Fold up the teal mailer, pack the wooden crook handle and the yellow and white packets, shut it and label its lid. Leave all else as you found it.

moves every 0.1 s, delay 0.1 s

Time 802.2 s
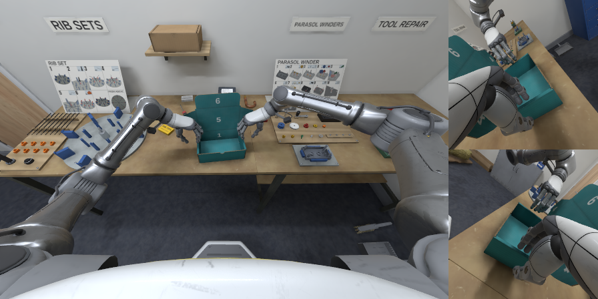C552 R528632374489599499401489492036t514526634i525577636m507579639r489576631e613567313 L461631365510599502402510484034t514475634i525425636m506424635r489424631e389610292 E500552

Rm500497497
hold
R499500499 L501499499
R491500501500500498500 L503495496
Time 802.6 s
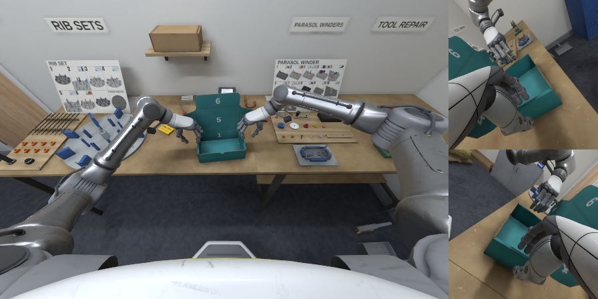C552 R528632374489599499401489492034t514526634i525576635m507576636r489576631e613566314 L461631365510599502402510484034t514475634i525425636m506424635r489424631e389610292 E500552

R483502503501500497500 L505491492
R483511504501500496500 L505490491
R490522505500500496500i500499500m500499500e481507510 L509490491501500500500
R494527504500500496500t500504500i500498500 L527494491503500501500e515507505
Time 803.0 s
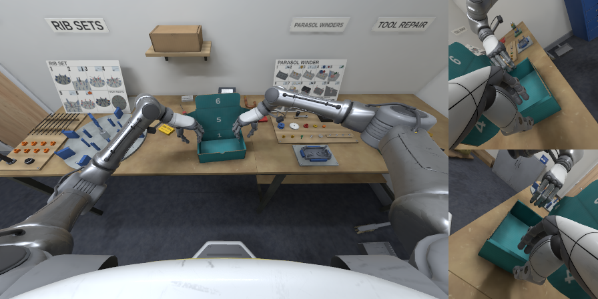C552 R523636376494600499401494491034t514526634i525576635m507576635r489576631e608567317 L463628362510599502402510484034t514475634i525425636m506424635r489424631e389610292 E500552

R497528502501500497500t500501500i500499500r500499500 L547498492505500501500e528512510
R499524501501500497500t500502500i500498500m500499500 L558499492506500502500e535512513
R500518500501500497500m500498500 L562499491507500502500e538510514
R500510499501500498500t501504500i500495500m500495500r500496500 L562499491507500502500e541509514
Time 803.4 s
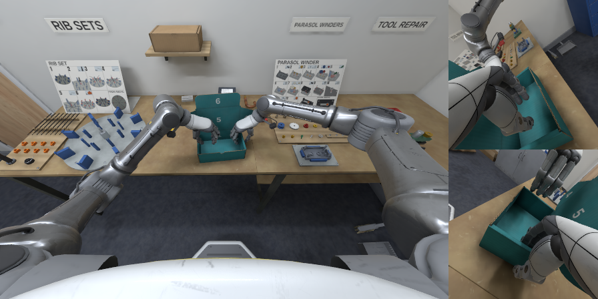C552 R522647377499600499400499491030t515528634i525574635m507574635r489575631e602571319 L484627359507599509402509485034t514475634i525425636m506424635r489424631e399614295 E500552

R499504498501500498500t501505500i500494500m500493500r500494500 L559500492506500502500e542508513
R499500499501500498500t501508500i500492500m500491500r500492500 L554504496505500501500
R499499499500500498500t500503500i500495500m500494500r500496500 L547508500504500500500
R499500499500500497500t500503500i500495500m500494500r500496500 L534510503
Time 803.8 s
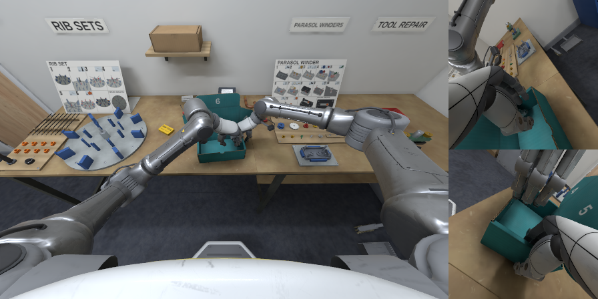C552 R521649377502600500400502491015t516534634i525566635m507566636r489568631e601572320 L508629358505598517401507485034t514475634i525425636m506424635r489424631e416617301 E500552

Rt500503500i500495500m500494500r500496500 L522509504
Ri500495500m500494500r500496500 L511506502
Rt501504501i500495500m500494500r500496500
Rt500499500i500494500m500499499r500496500
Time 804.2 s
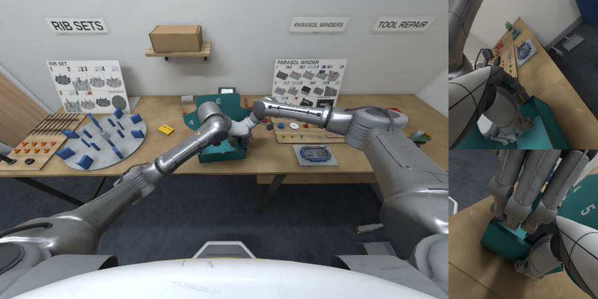C552 R521650377504600500400504491008t516536634i525560636m507560636r489564631e600571320 L517632359505598518401507485034t514475634i525425636m506424635r489424631e425618302 E500552

Rt501507498i499496499m500496498r500495500
R500500499t503523491i497489495m499492496r500493500
Rt505538482i496482490m499488494r500493500
Rt505541479i496480489m499487494r500494497 L499499500
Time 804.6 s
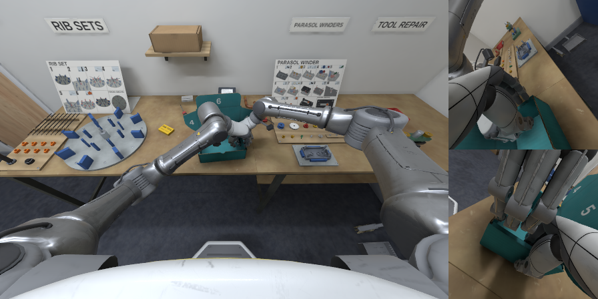C552 R521650377504600500400504491004t516537634i524557635m506558635r489558632e600571321 L517632359505598518401508485034t514475634i525425636m506424635r489424631e425618302 E500552

Rt505540479i496479489r500493497 L498499500
Rt505540480r500493497
Rt505540480r500494498
Rt505540479r500494497
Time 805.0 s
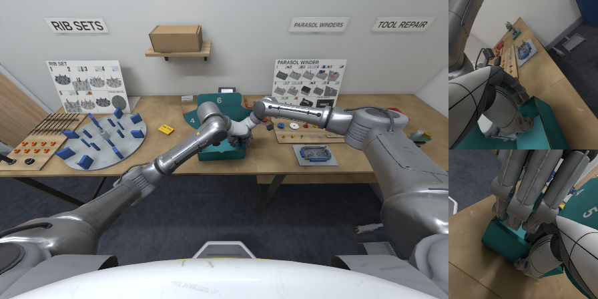C552 R521650377504600500400504491003t516538634i526557635m507557636r489557632e600571320 L517632359505598518401508485034t514475634i525425636m506424635r489424631e425618302 E500552

R499499499500500499500t505540479
Rt505540479 L500502499
Rt505540480 L500506499
Rt505540480 L499509499
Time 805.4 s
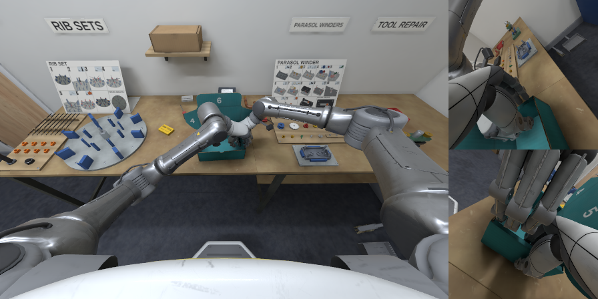C552 R521650377505600500400505491003t517538634i526557635m507558636r489557631e600571321 L517633359505598518401508485034t514475634i525425636m506424635r489424631e425618302 E500552

R500500498t505540480 L499510499
R499500498500500499500t505540479 L499510499
R499501499500500498500t505540479 L499513499
Rt505540479 L498515500i500498501
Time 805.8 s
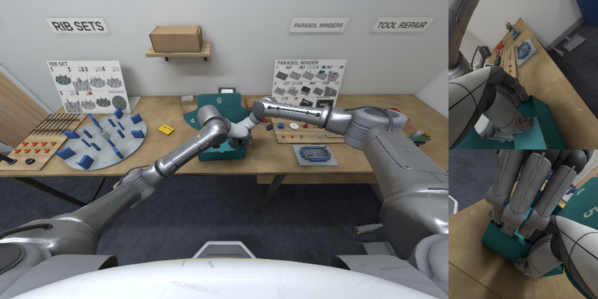C552 R521650378506600500401506491003t516538634i526557635m507557636r489557631e600571321 L517635360507598519401509486033t514475634i525426634m506424635r489424631e424620301 E500552

R500502499t505540479 L498517500
Rt505540479 Li500496502
Rt505540479 L497517500i501496502
Rt505540479 Li501495503
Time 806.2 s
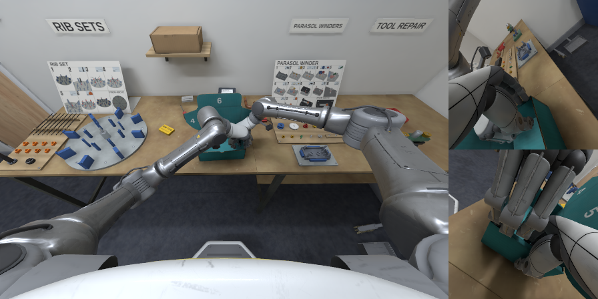C552 R522650378506600501401506491003t516538634i526557635m507557636r489557631e599572322 L518635360508598519402511486033t514475634i524427634m506424635r489424631e424620301 E500552

Rt505540479 Li502495503
Rt505540479 Li502494503
Rt505540479m499489494 L497512500
Rt505540479 L497503500i502493503
Rt505540479 L497498500
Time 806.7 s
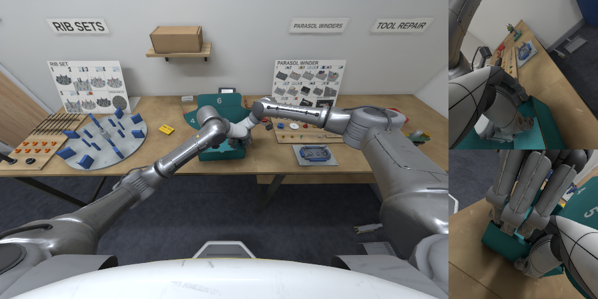C552 R522650378506600501401506491003t516538634i526557635m506557635r489557631e599571322 L517635360508598518402511486033t514475634i524425635m506424635r489424631e424620301 E500552

Rt505540480 L497498499
Rt505540480 L498500499i501496501
Rt505540479r500493497 L499505499i501498500
Rt505540479 L500509499
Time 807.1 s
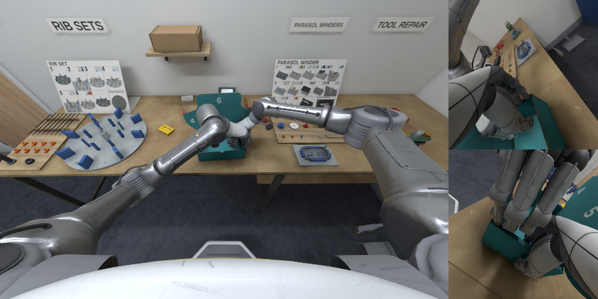C552 R521650377506600500401506491003t516538634i526557635m506557635r489557631e599571321 L516634360506598518401509485035t514475634i526421637m506424635r489424631e424619301 E500552

Rt505540479 L499513499i500499499
Rt505540480m500489495 L498516499i500499500
Rt505540480 L498517499i500499500
Rt505540479 Li501500501
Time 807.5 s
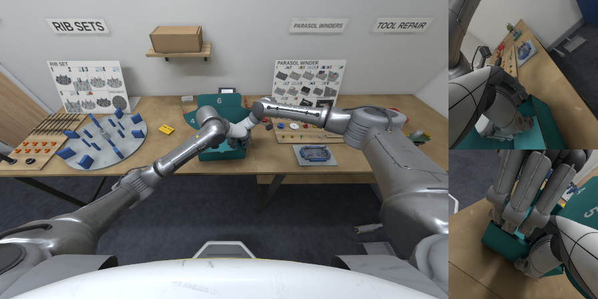C552 R522650378506600501401506491003t516538634i526557635m507557635r489557631e599571322 L517635360508598519402511486035t514475634i525422635m506424635r489424631e424620301 E500552

Rt505540479 L498516500
R500501499t502522492i497489495m499494497r500496498 L498511500i501500501
R500500499t500500501i500499500m499500500r500499500 L498503500e505499503
R500499499t500499500i500501500m500501500r500501500 L494493499i502501501
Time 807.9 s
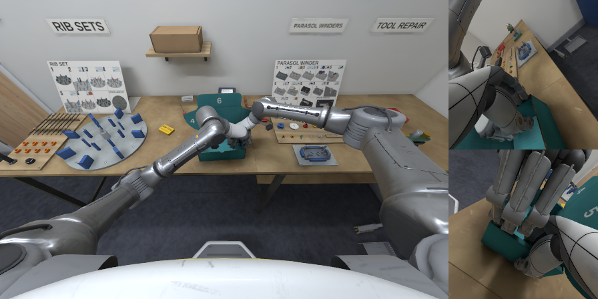C552 R521650378506600501401506491004t516537634i526557635m507558636r489557631e599571322 L516635360508598518402511486035t514475634i525422635m506424635r489424631e423620301 E500552

L487482496i501502501
R500499498 L474478496499500501500i500502500
L457486499496501500500
R501490498500500503500t500498499i500504500m500504500r500504500 L444494503495501499500i499501499
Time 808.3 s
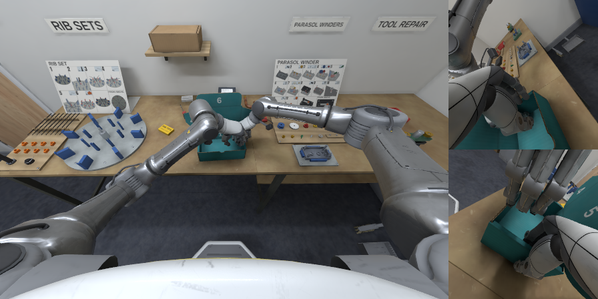C552 R521649377506600500401506491008t516535634i527559635m507559636r489558631e599571321 L508628358506598517401508485034t514475634i526424636m506424635r489424631e419618301 E500552

R503476499500500508500t499495499i500509499m500511499r500510500 L438497505494500498500e459493488
R505464497499500510500t499492500i500514500m499513500r500512500 L438498505494500498500e461492487
R505459493499500508500t499491500i499513500m499512500r500511500 L438498504494500499500e462489487
R509466491499500506500i499508501r500509500 L441497504494500499500e466488489
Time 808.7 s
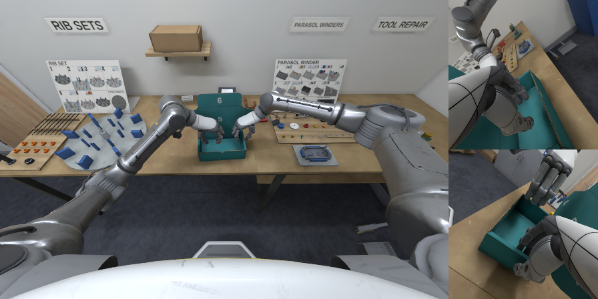C552 R523638376496600500400496491025t515529634i526570635m507571635r489569631e605569319 L482627360509599509402510485034t514475634i525425635m506424635r489424631e402615296 E500552

R517479492499500505500t500498500 L446498504494500498500
R517491494499500504500 L460503508496500499500
R510497497i499500500 L478509512498500500500
L492510510
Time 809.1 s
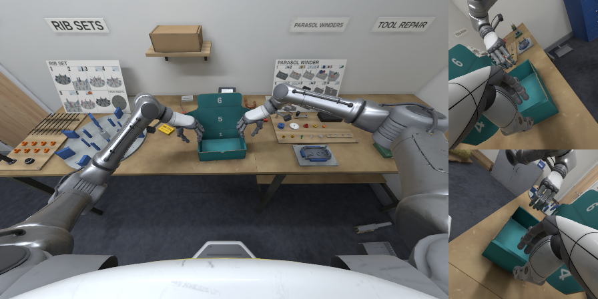C552 R528630374489599499401489491034t514525634i526576635m506575635r489576631e613565314 L462628363511599502402511485034t514475634i525425635m506424635r489424631e389610292 E500552

L498505504
R499499499
hold
L500499499
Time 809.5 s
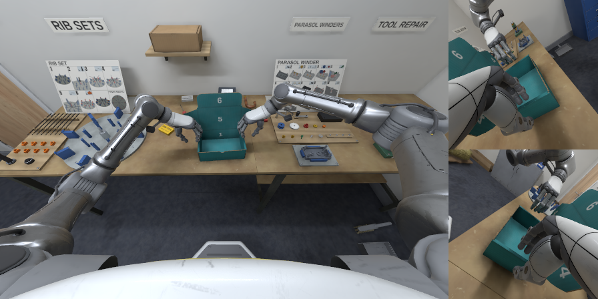C552 R528630374489599499401489491034t514526634i525576635m506575635r489576631e614565314 L461630365511599502402511485034t514475634i525425635m506424635r489424631e389610292 E500552

R505496499 L500496496
R512490498 L501489490
R525487496 L502485479
R541491495e520492485 L503488467
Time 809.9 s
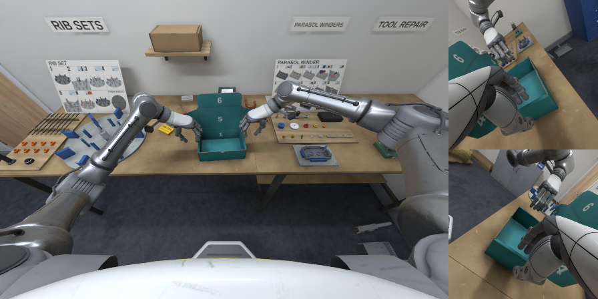C552 R532628373489599499401489491034t514526634i525576635m506575635r489576631e615564312 L461627362510599502402511485034t514475634i525425635m506424635r489424631e388610291 E500552

R551495502e517493487 L503492463
R553496516 L503494466
R544497531 L502497476
R530497544 L501499490
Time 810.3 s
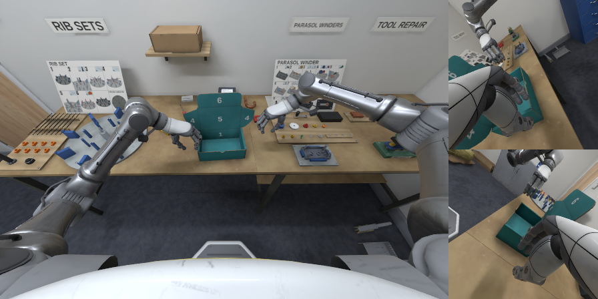C552 R554625378489599499401489492034t514526634i525576635m506575635r489576631e622561308 L462624348510599503402511485034t514475634i525425635m506424635r489424631e383612285 E500552

R517497546 L499500498
R510497539
R506497525
R502498510
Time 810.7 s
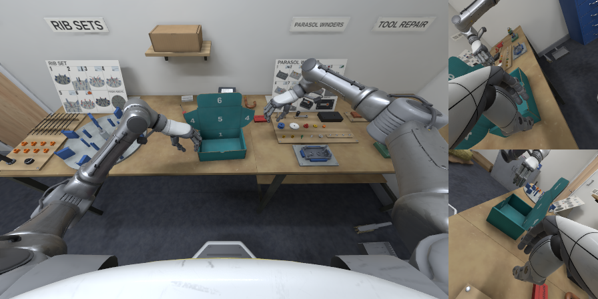C552 R562624395488599498401488491034t514526634i525576635m506575635r489576631e610563316 L462624347510599502402511485034t514475634i525425635m506424635r489424631e383612282 E500552

hold
hold
hold
hold
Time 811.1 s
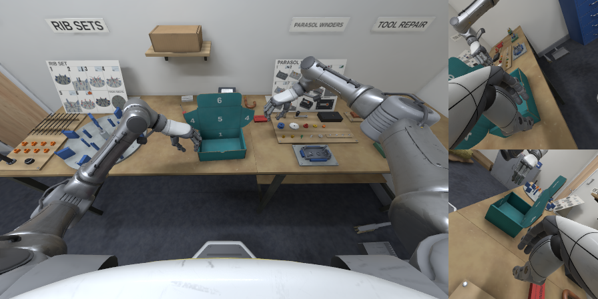C552 R562624397489599499401489491034t514526634i525576635m506575635r489576631e607563319 L462624347510599502402511485034t514475634i525425635m506424635r489424631e383612283 E500552

hold
hold
R499499499
hold
hold
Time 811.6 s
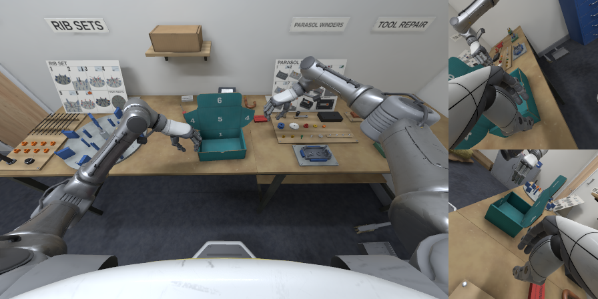C552 R562624397489599499401489491034t514526634i525576635m506575635r489576631e607563319 L462624347510599502402511485034t514475634i525425635m506424635r489424631e383612283 E500552

R499498498
B501500501
R500499498 B506498507
B516496519
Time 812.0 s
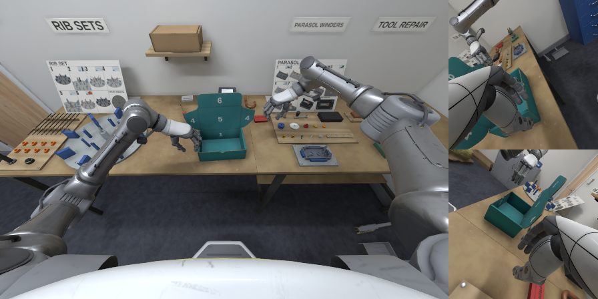C552 R561624397489599499401489491034t514526634i525576635m506575635r489576631e607563319 L462624347510599502402511485034t514475634i525425635m506424635r489424631e383612283 E500552

B528493532
B537491542
L500501502 B543490549
B546490552
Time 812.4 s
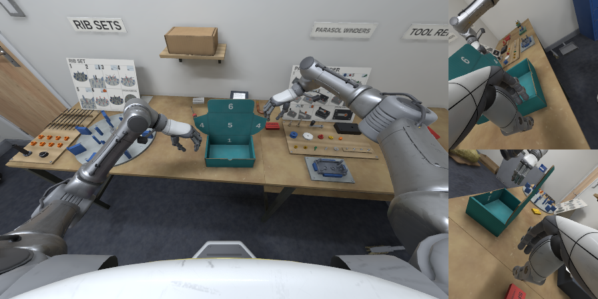C552 R561625398489599499401489492034t514526634i525576635m506575635r489576631e607563315 L462624347510599502402511485034t514475634i525425635m506424635r489424631e383612283 E500552

B545490551
B540491545
B532493537
B522495527
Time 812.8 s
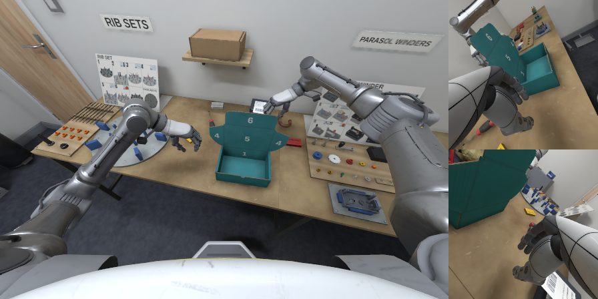C552 R561625396489599498401489491034t514526634i525576635m506575635r489576631e608563315 L462624346511599502402511485034t514475634i525425635m506424635r489424631e383612282 E500552

B511497514
hold
hold
hold
